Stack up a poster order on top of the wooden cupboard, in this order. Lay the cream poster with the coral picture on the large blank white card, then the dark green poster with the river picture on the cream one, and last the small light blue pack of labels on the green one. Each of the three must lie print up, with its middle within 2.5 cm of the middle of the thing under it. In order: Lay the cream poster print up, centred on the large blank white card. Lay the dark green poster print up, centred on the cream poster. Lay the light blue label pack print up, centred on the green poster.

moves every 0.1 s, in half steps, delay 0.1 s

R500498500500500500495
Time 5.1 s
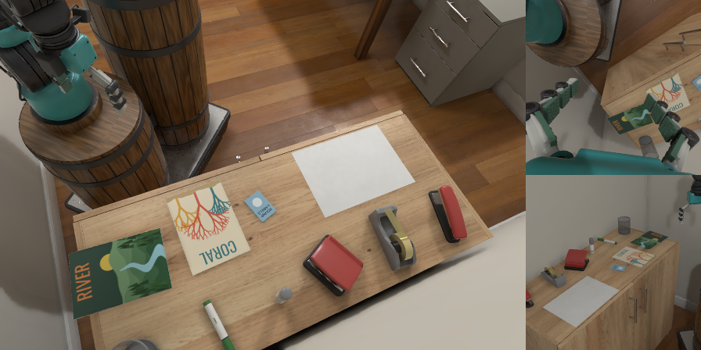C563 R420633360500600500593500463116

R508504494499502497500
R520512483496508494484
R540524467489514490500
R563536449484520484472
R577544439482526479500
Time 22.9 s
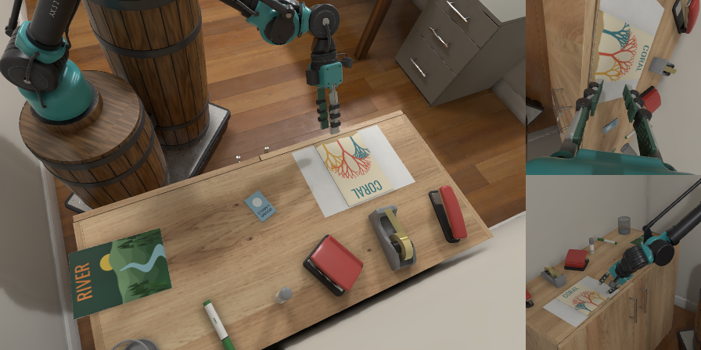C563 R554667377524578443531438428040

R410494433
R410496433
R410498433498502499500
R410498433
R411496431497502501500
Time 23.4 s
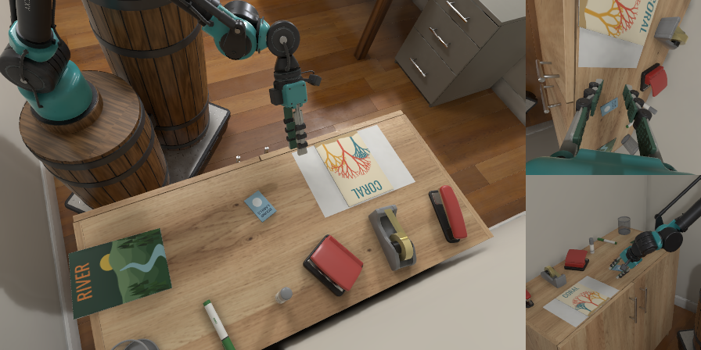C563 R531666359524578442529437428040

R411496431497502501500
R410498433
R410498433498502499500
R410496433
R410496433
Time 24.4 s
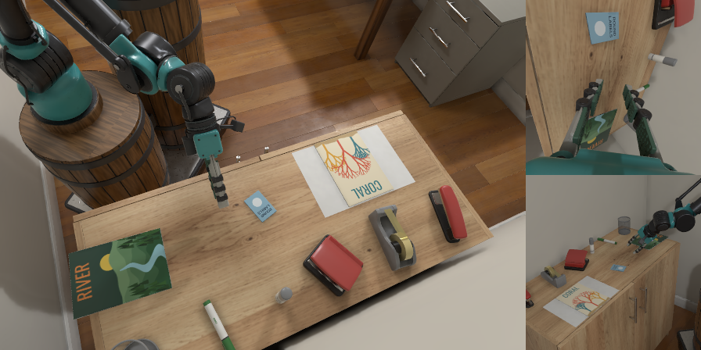C563 R484666321523577440527436429040

R410496433496502499500
R412498433
R410498433497502501500
R410496433497504501500
R410496433
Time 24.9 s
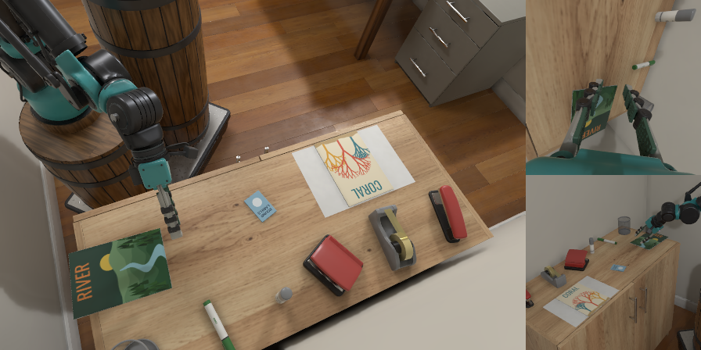C563 R460666303523576439526434429040

R410498433
R414500434497502501500
R421506438
R436520452498502499500
R453532464498502499500
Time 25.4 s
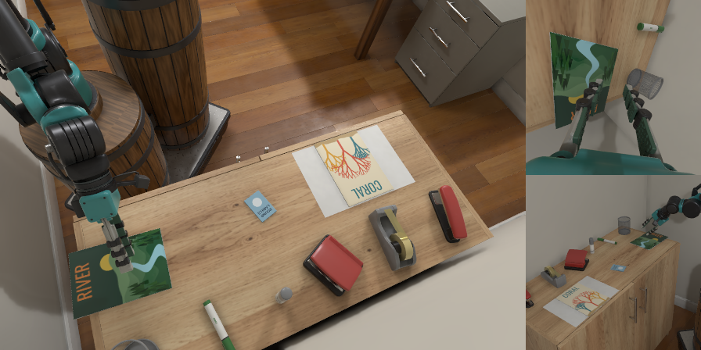C563 R438667285523575438525434430040

R470532477
R481524487
R491510495
hold
R499498502
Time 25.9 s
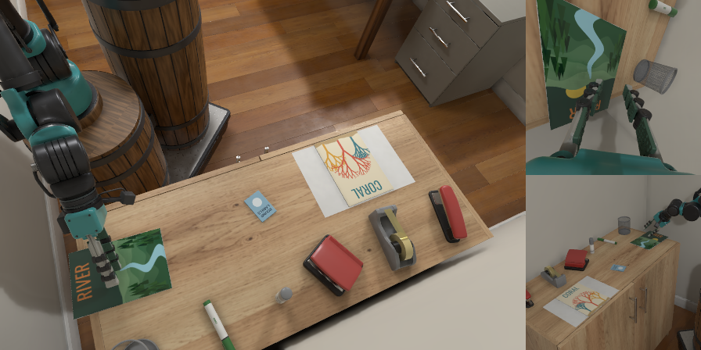C563 R432674281523574437525433430040

R499498502
R499498502
R499506502
R499516504
R499530504
R498538508
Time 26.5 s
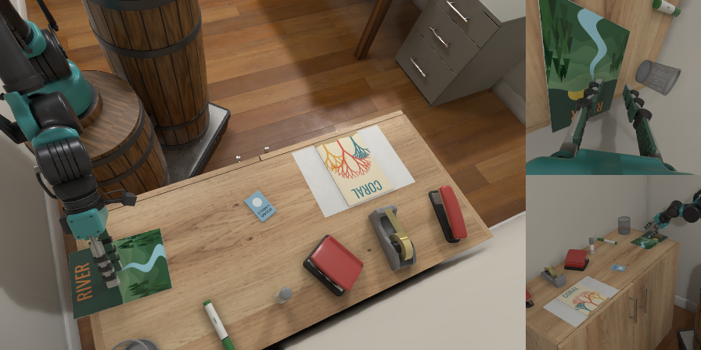C563 R432677281522574437525433430040

R496534511
R492522518
R486512529
R482504542
R479498552
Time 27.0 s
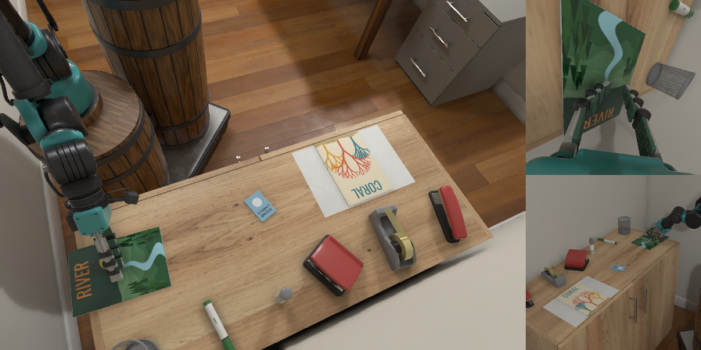C563 R430684286522574437525433430038

R475496557
R474498559
R474498559
R477498558
R474498559
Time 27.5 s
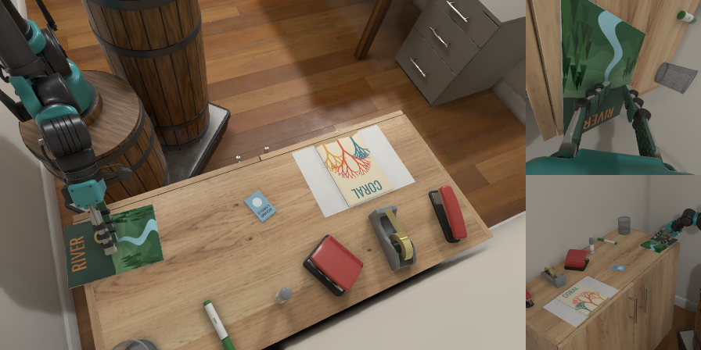C563 R424683301522574437525433430038

R475498557
R478500556
R484500543
R488498530
R493498515
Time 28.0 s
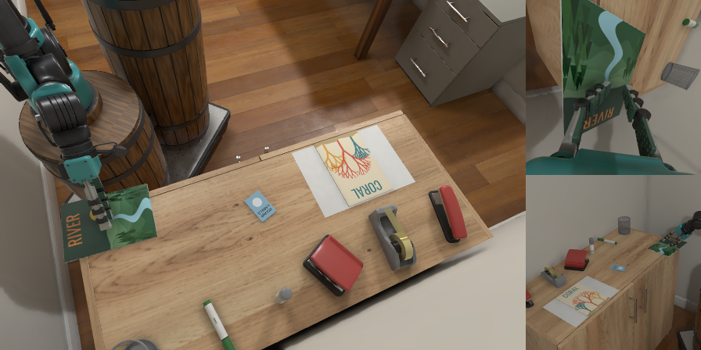C563 R418684314522574437525433430038

hold
hold
R500486500
R499474502500500500504
R496462513
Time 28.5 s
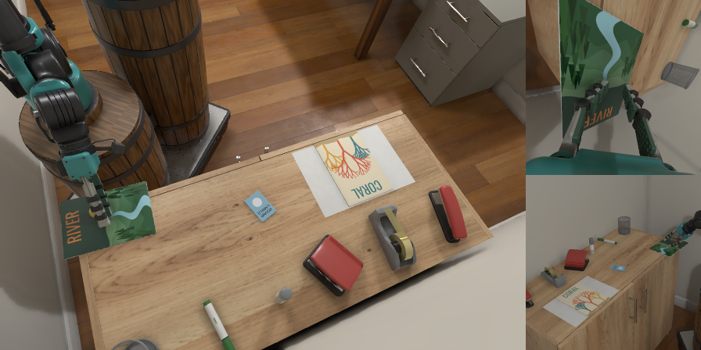C563 R418682315522575437525433430039

R491458529500500500518
R481468553
R475486570498500499523
R476506568
R481524551
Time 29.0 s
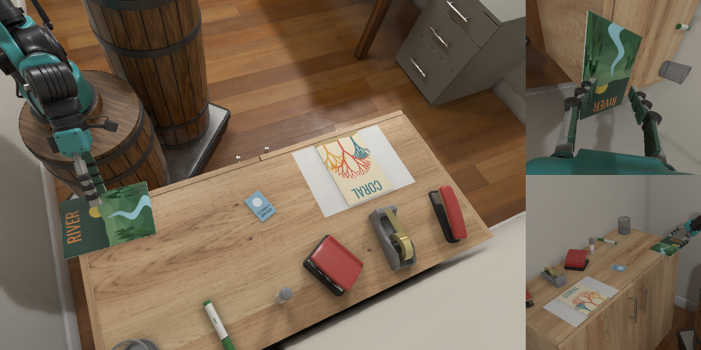C563 R413675327522575437525433430064

R491538527
R500544506
R507542485
R511536474
R512524470
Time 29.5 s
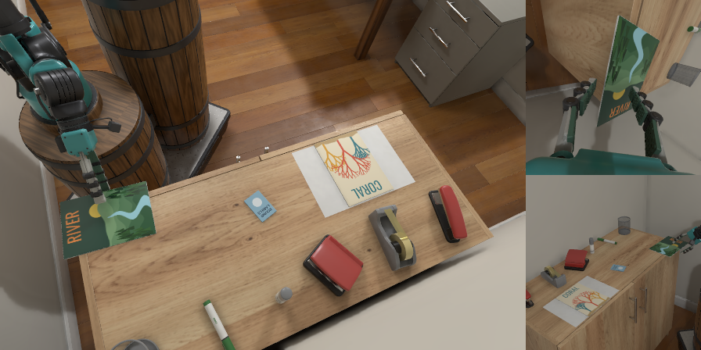C563 R412685330523574436524433430064

R509510473500502500493
R505490485498502499500
R502472494492500498478
R499458504485500495500
R498450508479500493460
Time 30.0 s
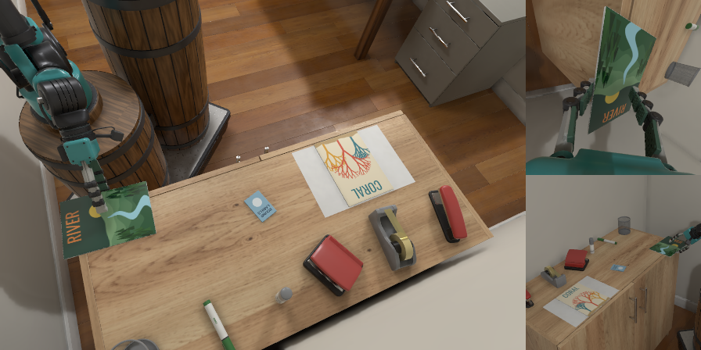C563 R414684325523571434523430433063

R499448504473500491463
R501450498471500491464
R504460495475500492500
R502472494483500494500
R504484495490500497500
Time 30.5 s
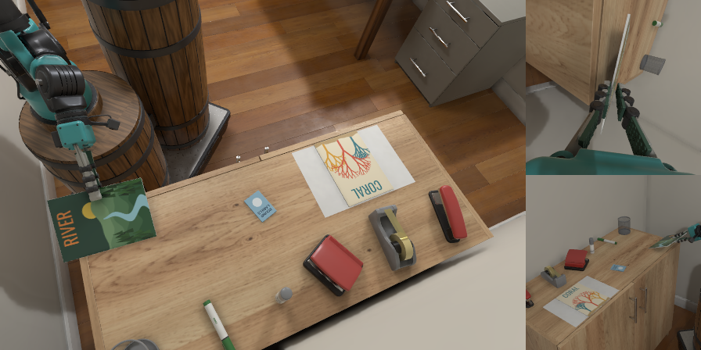C563 R414673325527554420518416449012

R501494498
hold
R499498502498500499488
hold
hold
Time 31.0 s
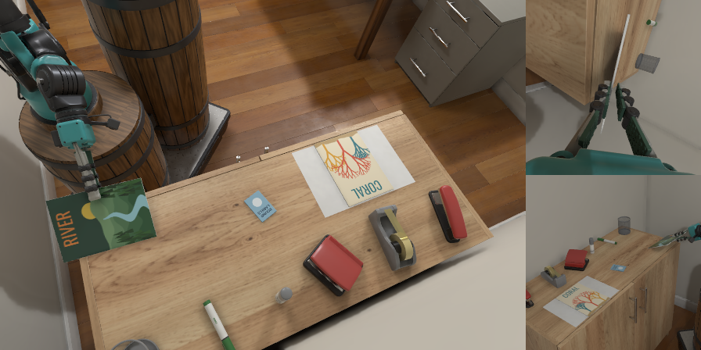C563 R414672325528551419517414452012

hold
hold
hold
R500498500
R501486498
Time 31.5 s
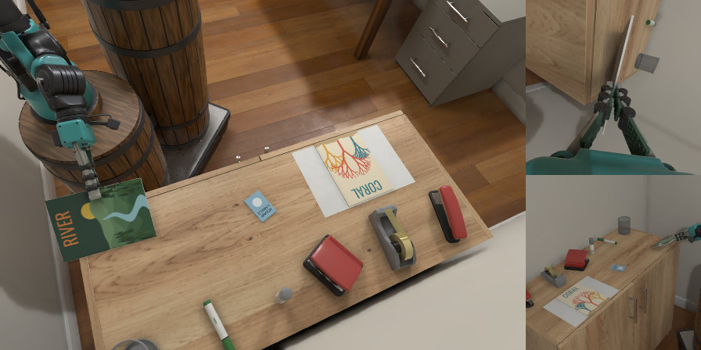C563 R414672325528551419517414452002

R501476496
R501470496
R501470496
R501480498
hold
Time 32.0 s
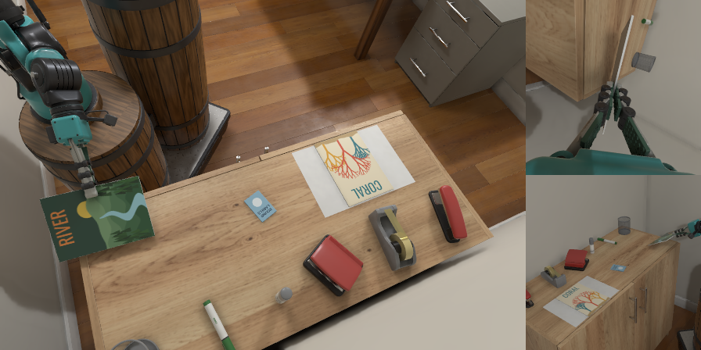C563 R414666323528552419517414451002

hold
R502498501
hold
hold
R519494506
R540488513500498500500
